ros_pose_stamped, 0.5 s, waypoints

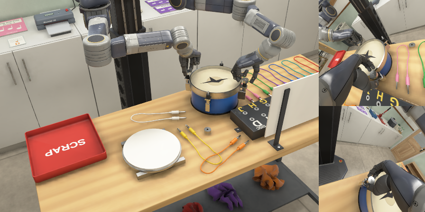R 348 57 132, 1 0 -100, -60 80 -1, 17, tips 17 31 124, 24 62 125, 5 64 126, -10 42 56, -22 42 51. L 538 214 134, 0 0 -100, 84 54 0, 36, tips 15 -21 125, 23 -72 126, 6 -72 125, -10 -40 66, -22 -39 60. Base. Camera 1361 -613 866, -71 37 -60, 50 86 -6
right_pose: {position: {x: 0.3477, y: 0.0570, z: 0.1319}, orientation: {x: -0.318, y: 0.948, z: -0.002, w: 0.003}}
right_gripper: {position: 0.0170}
right_thumb: {thumb_x: 0.0167, thumb_y: 0.0307, thumb_z: 0.1244}
right_index: {index_x: 0.0240, index_y: 0.0618, index_z: 0.1255}
right_middle: {middle_x: 0.0050, middle_y: 0.0635, middle_z: 0.1255}
right_ring: {ring_x: -0.0103, ring_y: 0.0420, ring_z: 0.0560}
right_little: {little_x: -0.0218, little_y: 0.0417, little_z: 0.0511}
left_pose: {position: {x: 0.5379, y: 0.2137, z: 0.1336}, orientation: {x: -0.479, y: -0.878, z: 0.001, w: 0.000}}
left_gripper: {position: 0.0359}
left_thumb: {thumb_x: 0.0150, thumb_y: -0.0214, thumb_z: 0.1246}
left_index: {index_x: 0.0235, index_y: -0.0723, index_z: 0.1255}
left_middle: {middle_x: 0.0059, middle_y: -0.0722, middle_z: 0.1251}
left_ring: {ring_x: -0.0099, ring_y: -0.0403, ring_z: 0.0663}
left_little: {little_x: -0.0215, little_y: -0.0387, little_z: 0.0596}
base: {forward: 0.0000, left: 0.0000, turn_left: 0.000}

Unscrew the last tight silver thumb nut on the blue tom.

right_pose: {position: {x: 0.3510, y: 0.0581, z: 0.1325}, orientation: {x: -0.693, y: 0.721, z: -0.001, w: 0.000}}
right_gripper: {position: 0.0021}
right_thumb: {thumb_x: 0.0153, thumb_y: 0.0586, thumb_z: 0.1135}
right_index: {index_x: 0.0214, index_y: 0.0469, index_z: 0.1201}
right_middle: {middle_x: 0.0054, middle_y: 0.0487, middle_z: 0.1191}
right_ring: {ring_x: -0.0104, ring_y: 0.0430, ring_z: 0.0560}
right_little: {little_x: -0.0214, little_y: 0.0417, little_z: 0.0510}
left_pose: {position: {x: 0.5386, y: 0.2142, z: 0.1327}, orientation: {x: -0.479, y: -0.878, z: 0.002, w: 0.000}}
left_thumb: {thumb_x: 0.0150, thumb_y: -0.0217, thumb_z: 0.1245}
left_index: {index_x: 0.0235, index_y: -0.0723, index_z: 0.1256}
left_ring: {ring_x: -0.0099, ring_y: -0.0408, ring_z: 0.0661}
left_little: {little_x: -0.0214, little_y: -0.0386, little_z: 0.0597}
base: {forward: 0.0001, left: 0.0001, turn_left: 0.000}
